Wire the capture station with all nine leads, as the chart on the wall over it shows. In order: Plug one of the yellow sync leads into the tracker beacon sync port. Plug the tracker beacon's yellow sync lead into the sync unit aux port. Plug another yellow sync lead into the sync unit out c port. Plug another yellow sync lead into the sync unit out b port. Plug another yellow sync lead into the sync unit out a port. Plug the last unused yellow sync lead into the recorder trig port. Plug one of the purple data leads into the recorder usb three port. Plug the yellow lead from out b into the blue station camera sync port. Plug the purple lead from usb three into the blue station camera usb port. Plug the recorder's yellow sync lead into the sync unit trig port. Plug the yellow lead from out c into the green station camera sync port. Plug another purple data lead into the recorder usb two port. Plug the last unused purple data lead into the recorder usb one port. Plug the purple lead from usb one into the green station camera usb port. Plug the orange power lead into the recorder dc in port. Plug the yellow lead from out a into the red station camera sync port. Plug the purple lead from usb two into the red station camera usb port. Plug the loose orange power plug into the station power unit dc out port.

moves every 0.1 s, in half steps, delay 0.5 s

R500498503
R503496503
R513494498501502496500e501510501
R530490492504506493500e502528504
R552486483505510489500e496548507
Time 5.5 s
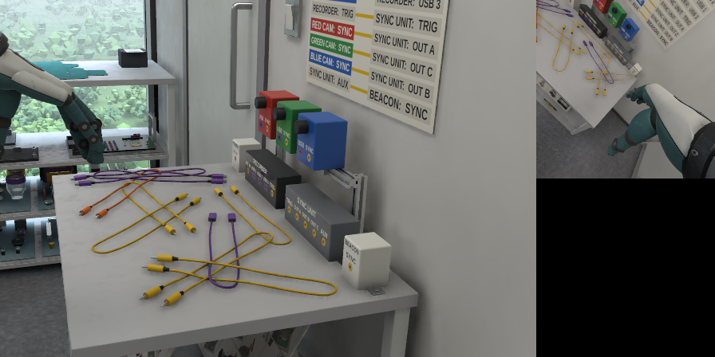C519 R434560435500600500581500558096t515488623i521606624m504606625r487607622l472604602e368515354

R570486473508512486500e502556513
R584486464508516483500
R590492458510518484500
R589504455508520486500
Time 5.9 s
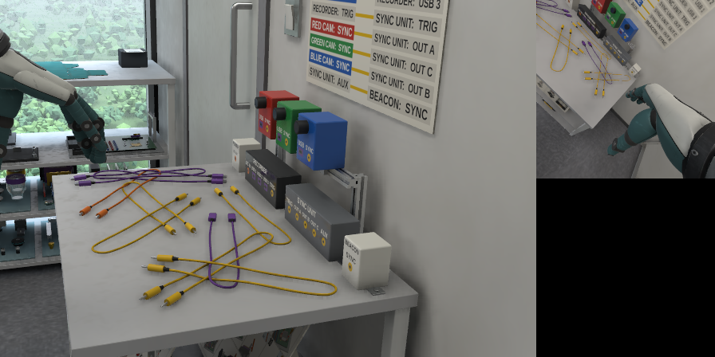C519 R437559434502600501582498557096t515488623i521606624m504606625r487607622l472604602e368517354

R587516458507520487500
R577528466505520491500
R566538477503518494500
R554544490501514499500
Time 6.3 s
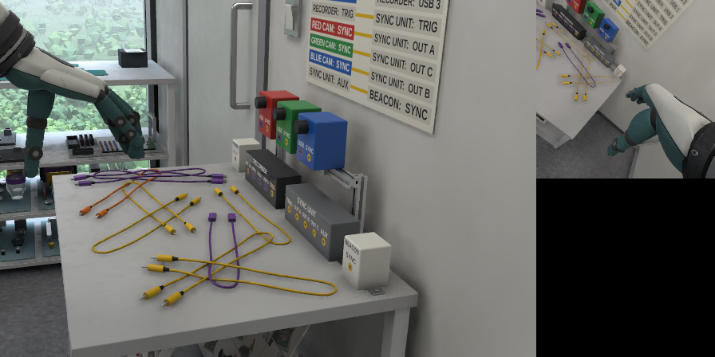C519 R453557427512599506587486548096t515488623i521606624m504606625r487607622l472604602e368529358

R544546503501510501500
R533544512500508503500
R522538515497504503500
R513528515497502503500
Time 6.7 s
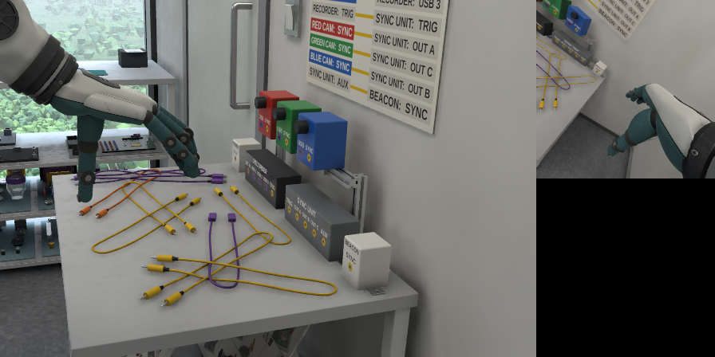C519 R469562419519598509591479535096t515488623i521606624m504606625r487607622l472604602e370545370

R506514511
R500504508
hold
hold
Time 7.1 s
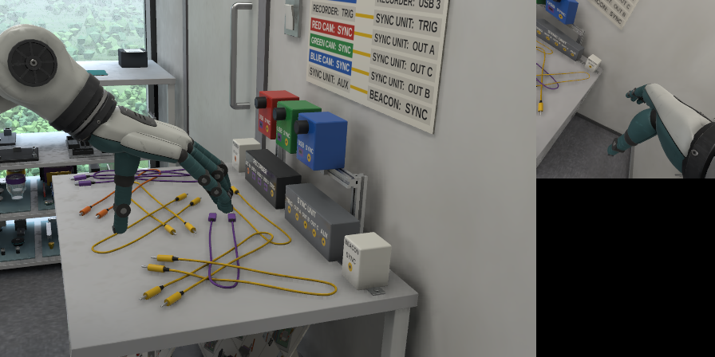C519 R476571421517598508593481531096t515488623i521606624m504606625r487607622l472604602e373552381

hold
R497496500
hold
R494494500
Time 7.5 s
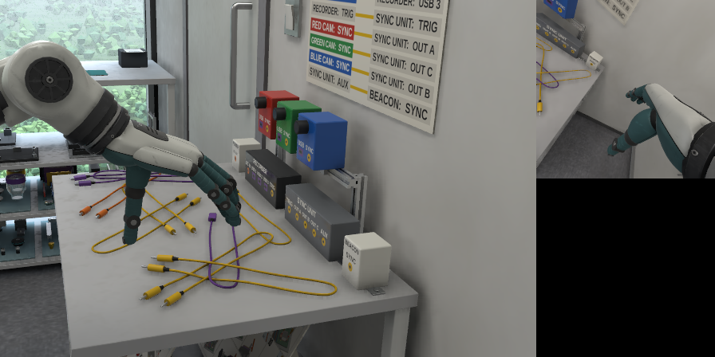C519 R478574423516598507594482530096t515488623i521606624m504606625r487607622l472604602e374555387

R494492500
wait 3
R482500502500498500500
R462504502500496500500
R439514503499492501500
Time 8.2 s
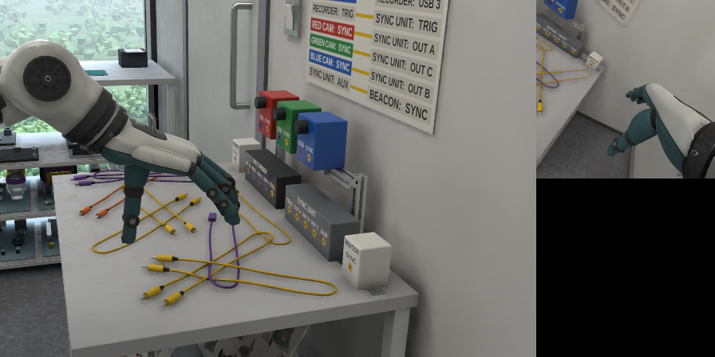C519 R477574422516598507594482530096t515488623i521606624m504606625r487607622l472604602e374555387

R424522502497488503500
R407538505494486506500
R398550508493482507500
R397562510493480507500
R398570508494478506500
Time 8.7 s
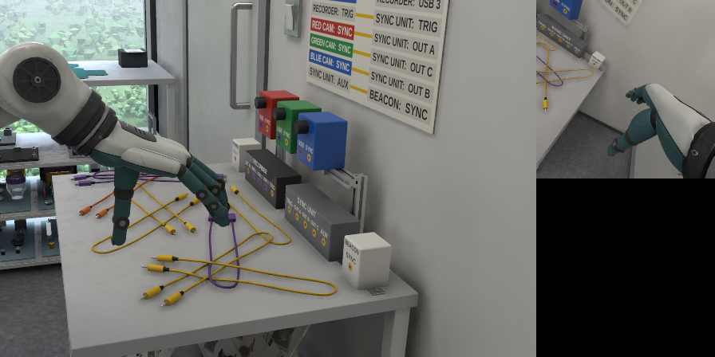C519 R471575423516598507593482533096t515488623i521606624m504606625r487607622l472604602e370555380

R401578508496478507500
R408578506497478506500
R424570505500480503500
R436560503503484503500
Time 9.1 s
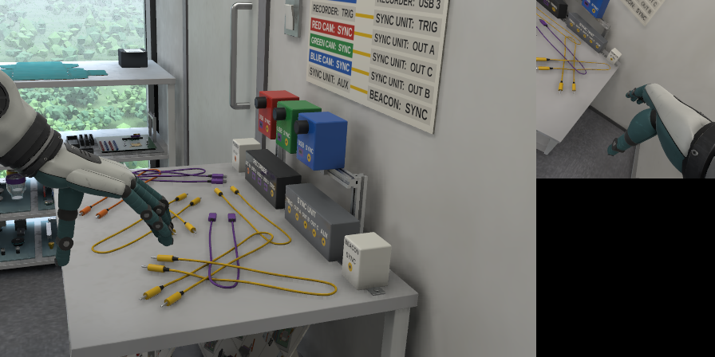C519 R452585424512599505589487544096t515488623i521606624m504606625r487607622l472604602e360551364

R453546500503490503500
R467530499501494501500
R483514500
R493504502
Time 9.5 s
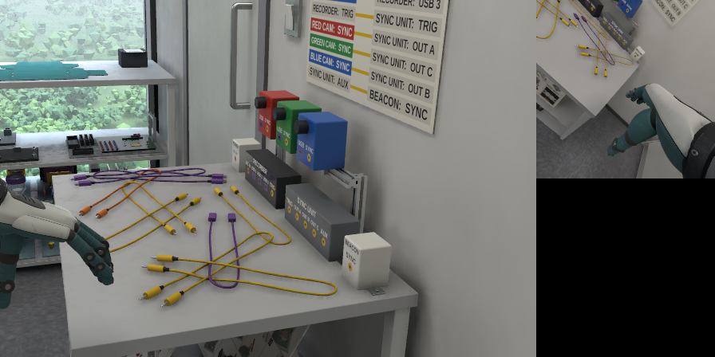C519 R434601425508600504582491557096t515488623i521606624m504606625r487607622l472604602e351547355

hold
hold
hold
hold
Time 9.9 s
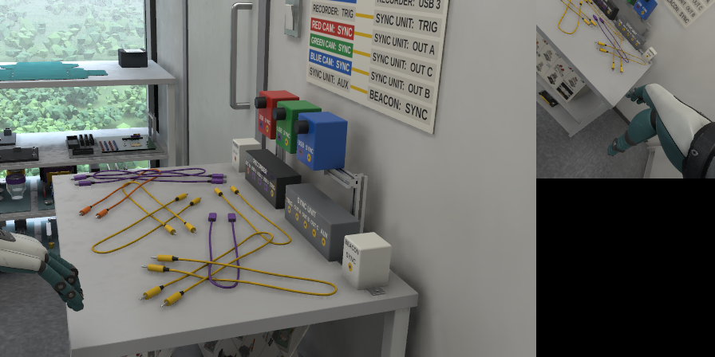C519 R427608424507600506579491561096t515488623i521606624m504606625r487607622l472604602e346548353

R502498504
hold
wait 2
B500499501
B504495508
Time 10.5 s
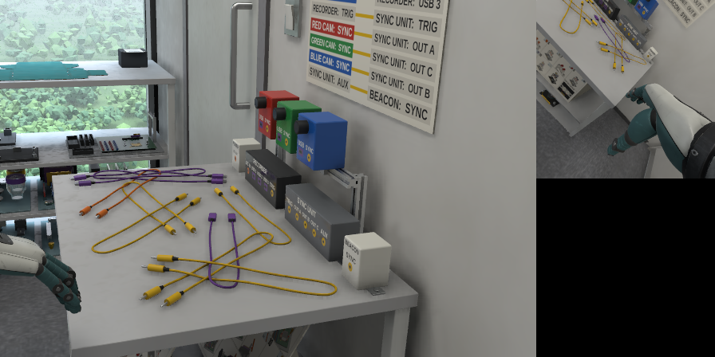C519 R427608424507600506579491561096t515488623i521606624m504606625r487607622l472604602e346549353

B511487520
B520476536
B528466550
B534460562
B540454571
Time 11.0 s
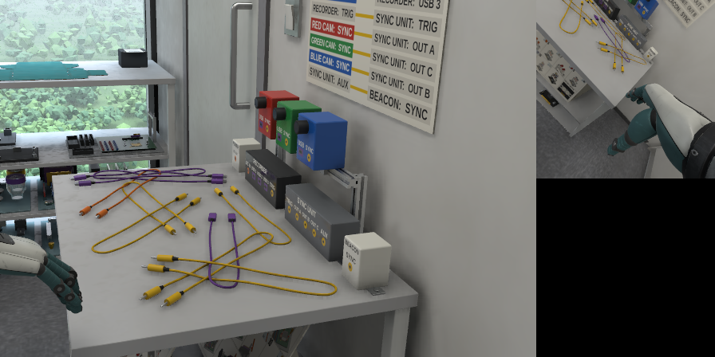C519 R427608425507600506579491561096t515488623i521606624m504606625r487607622l472604602e346549354

R502498504499500501500 B542452575
B544451577
B543452577
B541455572
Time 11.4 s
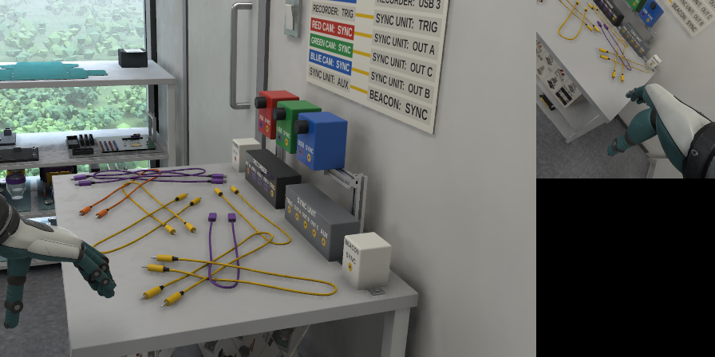C519 R442608437507600507572491569096t515488623i521606624m504606625r487607622l472604602e375550360

B535460562
B529466552
B521474540
B512485524
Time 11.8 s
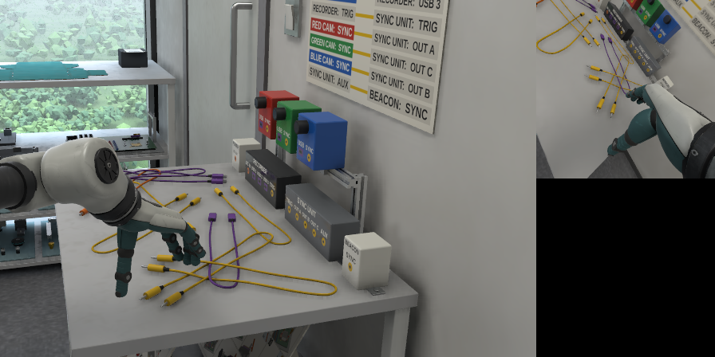C519 R465608462504600507558491581096t515488623i521606624m504606625r487607622l472604602e408549371

hold
hold
hold
hold
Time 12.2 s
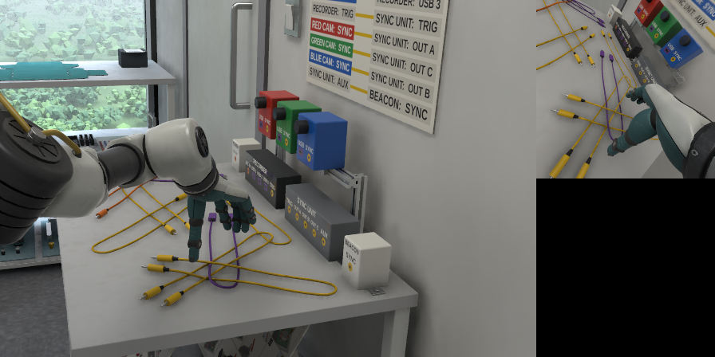C519 R484609493503600508540492591096t515488623i521606624m504606625r487607622l472604602e448549393

hold
hold
hold
hold
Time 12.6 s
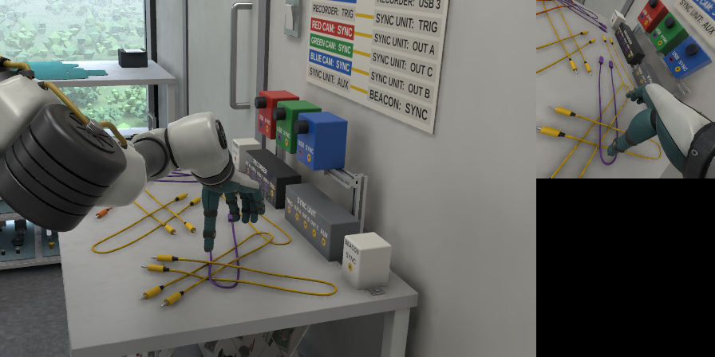C519 R485608498503600508538492592096t515488623i521606624m504606625r487607622l472604602e451549395

hold
R497498500
R499510501e503506500
R500522500e506516500
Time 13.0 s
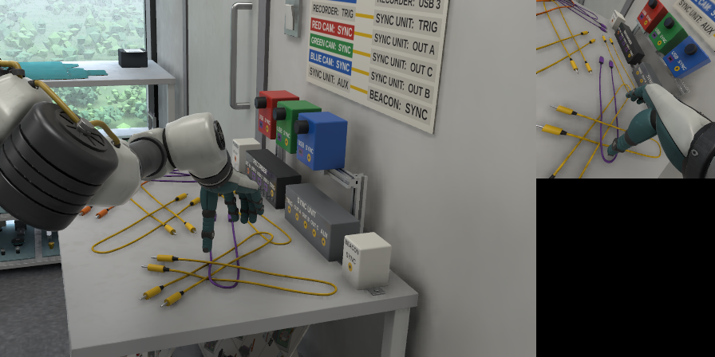C519 R485608497503600508538492592096t515488623i521606624m504606625r487607622l472604602e451549395

R499526501e507520498
R500512503e508506500
hold
hold
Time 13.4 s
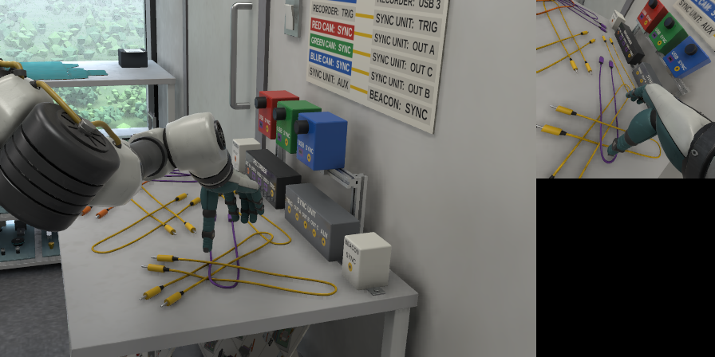C519 R485608497503600508538492592096t515488623i521606624m504606625r487607622l472604602e451549395

R497496500
hold
hold
R500478500
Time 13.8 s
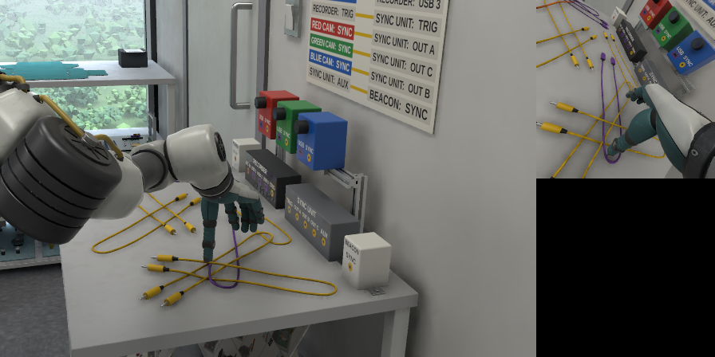C519 R485613497503600508538492592096t515488623i521606624m504606625r487607622l472604602e451553395

R499462501
R497466503
hold
hold
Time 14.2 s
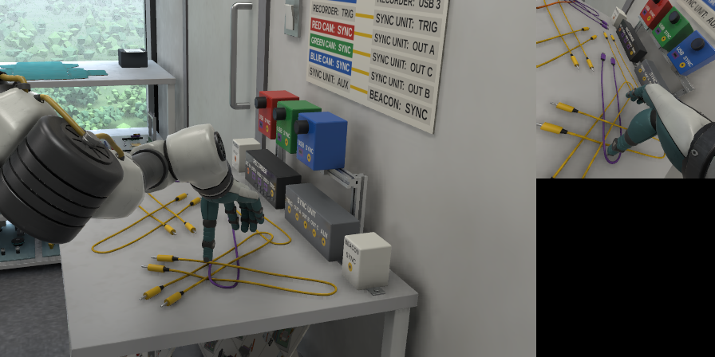C519 R485612497503600508538492592096t515488623i521606624m504606625r487607622l472604602e452552395

hold
Rm500499500
Ri498500500m500485500r500492501l500499501
Ri496500500m500453485r500462496l502480507
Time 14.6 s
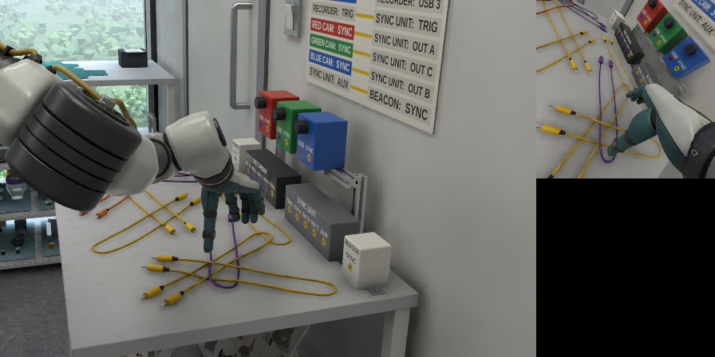C519 R485608497503600508538492592096t515488623i521606624m504606625r487607622l472604602e457542395

Ri495500500m501445465r502437471l505448498
Rm502459453r502448450l507438471
Ri498500500m502483465r502475452l505460452
Rr501496474l502487464
Rl500500483
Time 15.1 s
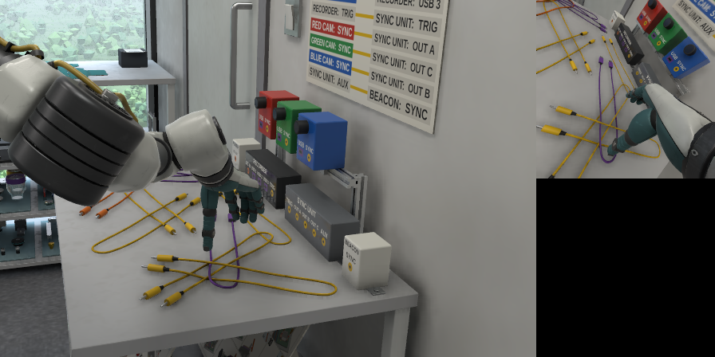C519 R485608497503600508538492592096t515488623i520606624m504596625r487601622l472603603e457542395

hold
R492498500499500501500t500511501i500489501r500500498l500501497
R479500499497500503500
R462504494494498506500t500513500i500487499
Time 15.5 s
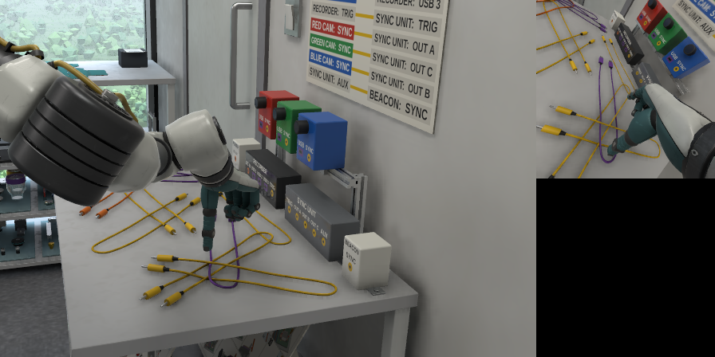C519 R485608497503600508538492592071t515488623i516605624m506544577r490540571l479538569e457542395

R447510489493496507500t500510496i500487489
R433520480492492512500t500512490i500485483
R423532474493486513500t501512483i501489485
R426538471496484513500t501510486i501490493
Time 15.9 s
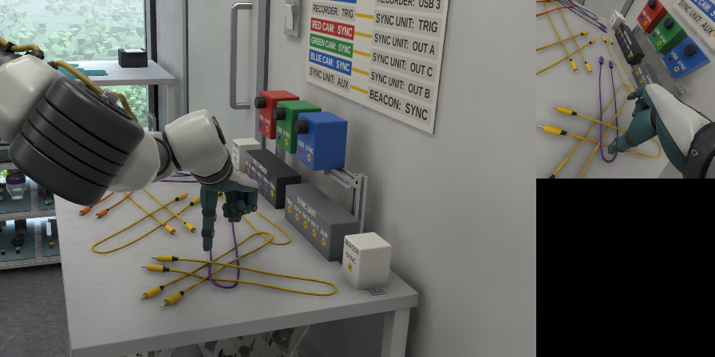C519 R484608497502600507538493592058t515497624i515596625m506543575r490540566l478539560e457542394

R436538472502486513500t501511492i502490499
R453530480503490511500t500510498i501488500
R466524484503494508500t501512500i501495500
R480516492502496504500t501508500i501495500
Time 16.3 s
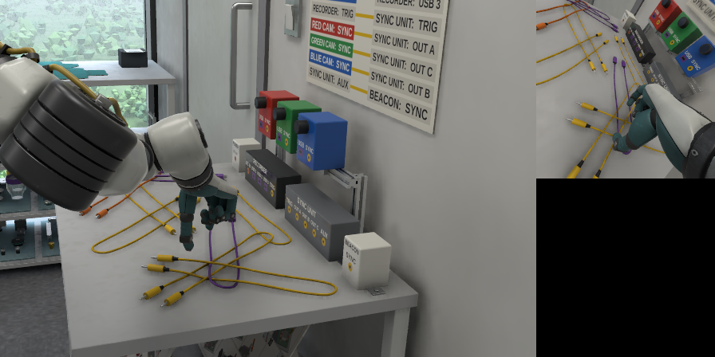C519 R472612493495600502533499594033t516512615i516578609m506543575r490540566l478539560e455543392

R490506496
Rt500500499i500497499m500500499
Rt500505496i501489495m500500498r500501498l501500498
Rt500501499i500499499m500501500r500500501l501500500
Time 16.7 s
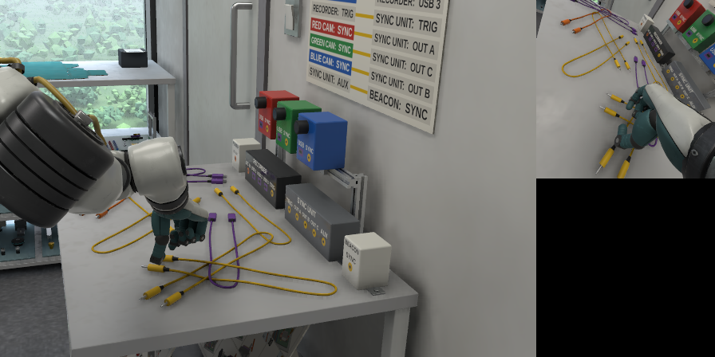C519 R461619488488599503526500597014t517525607i517566608m506543575r490540566l478539560e450546388

R500500503t500507497i501494497m500500499r500500499l501500499
R506508508t500499502i499505503m500500501r500500501l500500501
R510516515i499504502
R512520520500502500500
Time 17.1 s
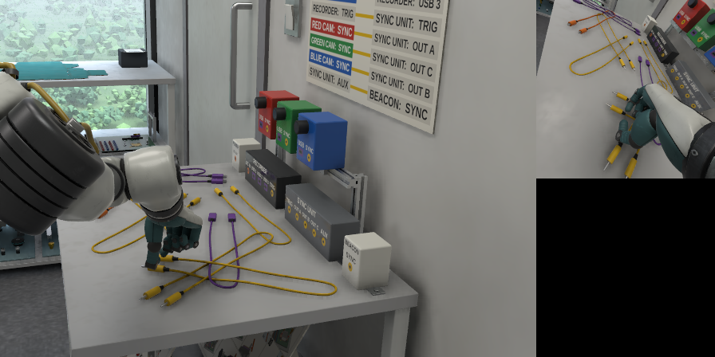C519 R460620488487599503525500597006t518530606i518560607m506543574r490540565l478539559e450546387

R512520520
R507520513
R502520507
R499516501500500500500
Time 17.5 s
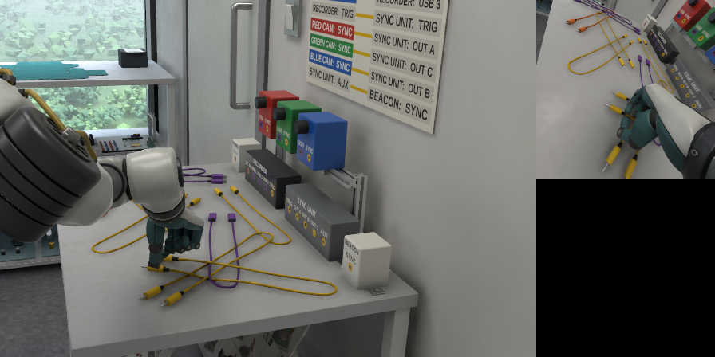C519 R461622489487599503525500597004t518533606i518561607m506543574r490540566l479539559e446552388

R499512501
R499506501
R499504501
R499502501
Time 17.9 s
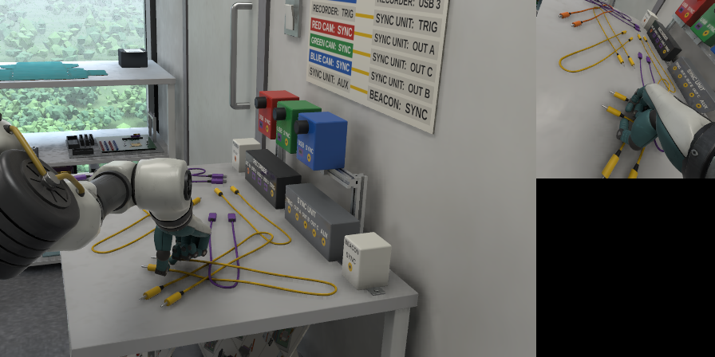C519 R463625491487599503526500597006t518532606i518563608m506543574r490540566l479539560e442560391

hold
hold
Rt500505500i501495500
hold
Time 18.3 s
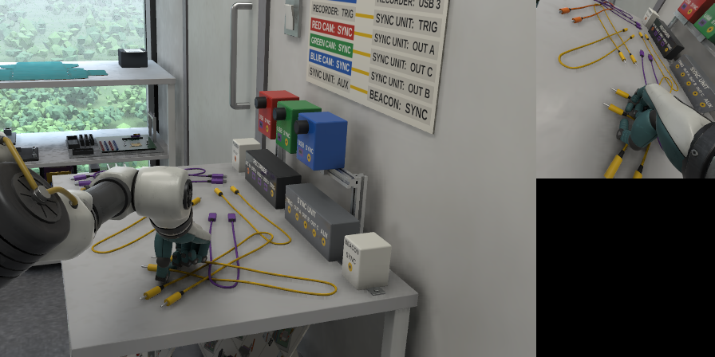C519 R463628491487599504526500597006t518532606i518562608m506543574r490540566l479539560e439563392

hold
Ri500496501
Ri500496501
Rt500496501i500496501
Rt500499499i500499499
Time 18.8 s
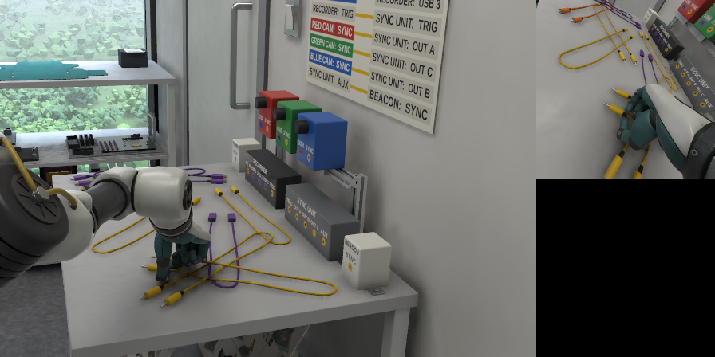C519 R463628491487599504526500597001t518535606i519559607m506543574r490540566l479539560e439564392

Rt501504497i501496497m500500498r500500498l500500498
Rt501509496i502493495m500500497r500500497l501500497
Rt501510495i502491495m500500497
Rt501508497i501493497m500500497r500500497l501501497
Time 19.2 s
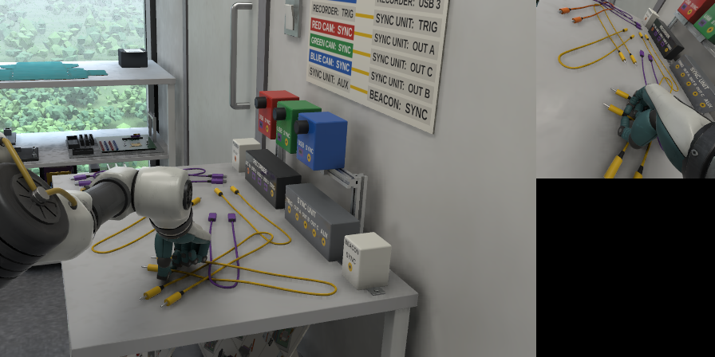C519 R463628492487599504526500597000t518536606i519555608m506543574r490540566l479539560e439564392

Rt500506498i499494498m500500497r500500497
R499496501t500503499i498497499m500500497l500500498
R499492501t501505498i500496498m500500497r500500497l500500498
R499488501t501504499m500500497l500500498
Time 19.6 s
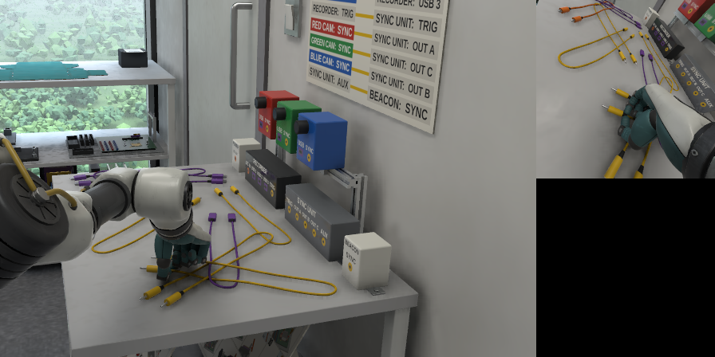C519 R463628491487599504526500597000t518537605i521553606m506543571r490540563l479539557e438564392

R497482503m500500497r500501497l500501498
R497480503i500496498m500500497l500501498
R499478501
R499482501m500501498r500501499l500501499
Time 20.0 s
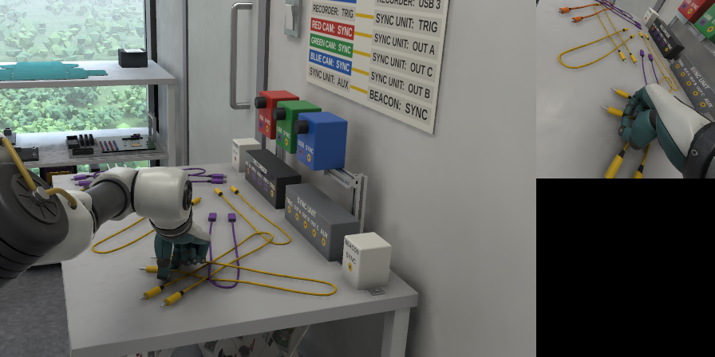C519 R463628491487599503526500597000t517537605i519553607m507543568r490540560l479540554e439563392

hold
hold
R499496501t501505498r499501499
hold
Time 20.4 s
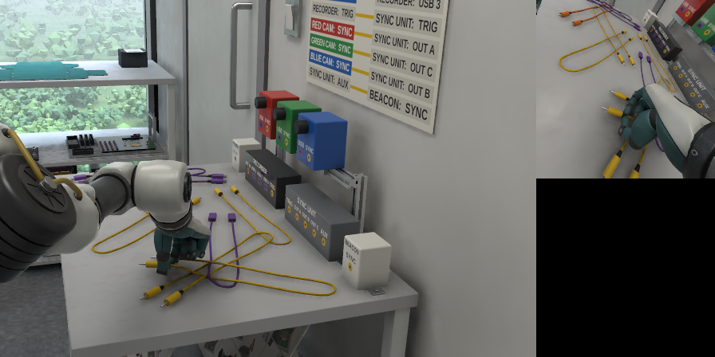C519 R463625491487599503526500597000t517537606i519553607m507543564r490541557l478541552e442560391

hold
R503490506500508500500i501495498m500501500
R506480511499516499500t501506497i501494497
R510466515499526499500
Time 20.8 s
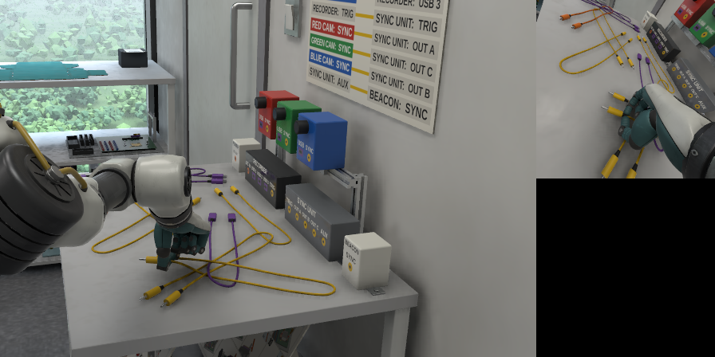C519 R463624491487599504526500597000t517537606i519553607m507544563r490542557l478542551e443558390

R516456518499536499500
R526446516503552497500
R531440513504564496500t501507497i501494497
R537440505508572494500
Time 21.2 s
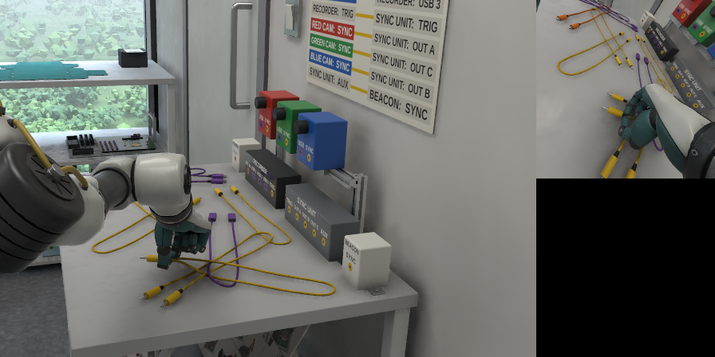C519 R464622492487599504531500595000t517537606i519553608m507545563r490542556l478542551e443558391

R540444496510574493500t501509496i501492496
R544450486513574493500t502510495i502491494
R543454481514574494500t502511494i502489493
R546460475515576493500t502513493i503488492
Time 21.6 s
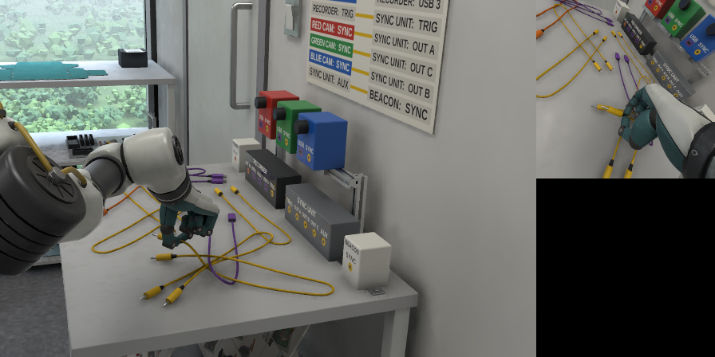C519 R469612495491599509559499580000t517537606i519553608m507545563r490542556l478542551e443560392

R547466471515576493500t502514492i502487492
R549474469514574494500
R552482469513572495500
R556494473513574495500i502487492
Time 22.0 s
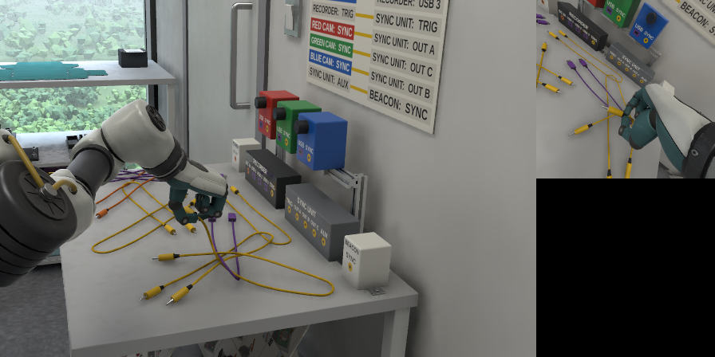C519 R476603493500598518588491547000t517538606i519553608m507545563r490542556l478542551e440563393

R559506476511574497500
R562520482511576500500
R563534486510574501500
R566550491513574501500
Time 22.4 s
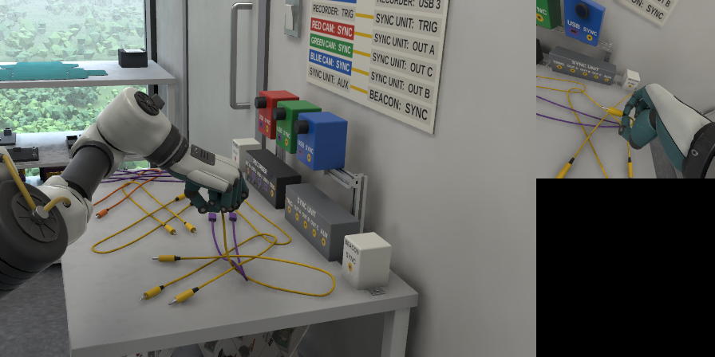C519 R488597487517595525598485490000t517538606i520552608m507545563r490542556l478542551e435572401

R568564493513574501500
R565578493513572498500
R561586494513570498500
R552580497510554498500
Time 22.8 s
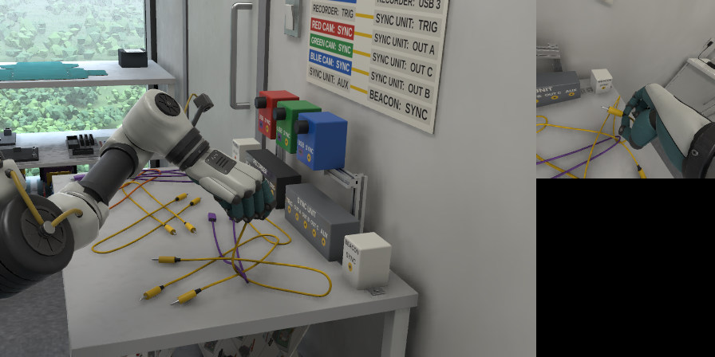C519 R501600482530593521581487442000t517538606i519552608m507545563r490542556l478542551e433580417

R545564502506536500500
R540544505503518500500
R533522509
R521508507
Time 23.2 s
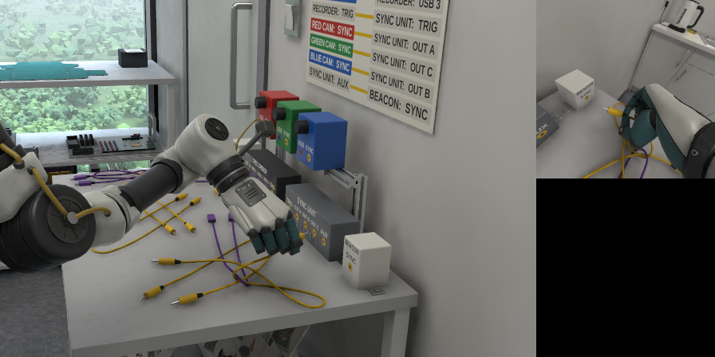C519 R515615480538592512543494410000t517538606i519552608m507545563r490542556l478542551e434581436

Rt502512493i502488492r500501499
Rt502508496i502492495m500500499l500500499
Rt501506498i501494497
Rt501506497
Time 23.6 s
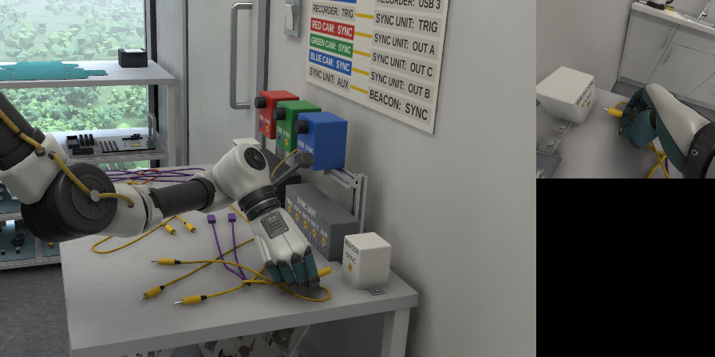C519 R523625481540591508527497404000t517538606i519552608m507545563r490542556l478542551e437579447

hold
hold
hold
R499494499
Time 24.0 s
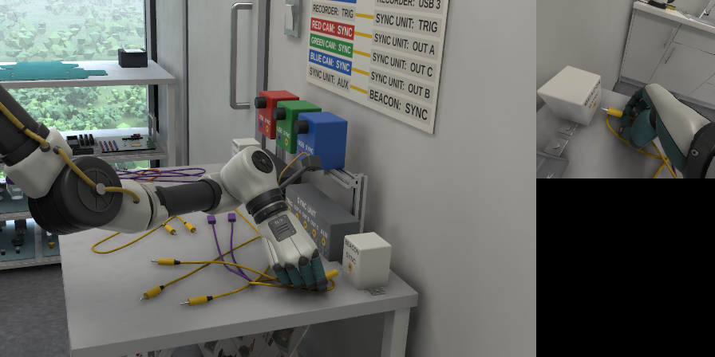C519 R525626482540591508528497404000t517538606i519553608m507545562r490543556l478542551e438577450

hold
hold
hold
R501492499
R504488498
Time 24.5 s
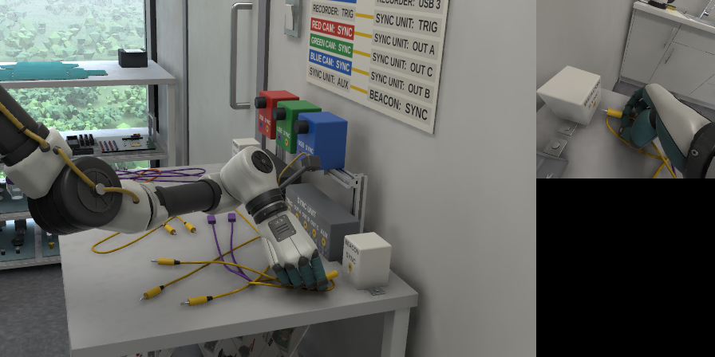C519 R525626482540591508528497404000t517537606i520553608m507545562r490543555l478542550e438577450

R506488500
R507492501
R507496501
R506496503
R506496503
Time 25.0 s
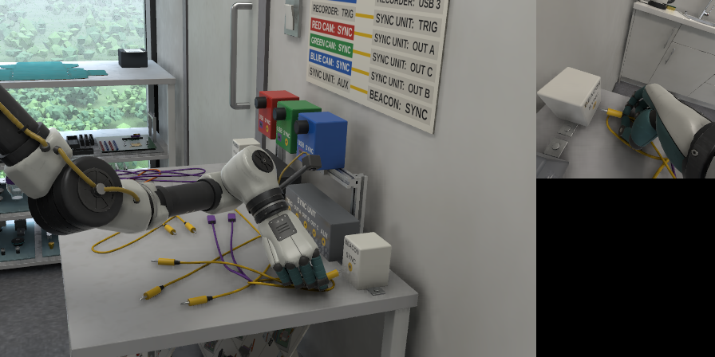C519 R526625482540591508528497404000t517537606i520553608m507545562r490543555l478542550e438577450

R504494504
R502490504
R499486507
R497482509
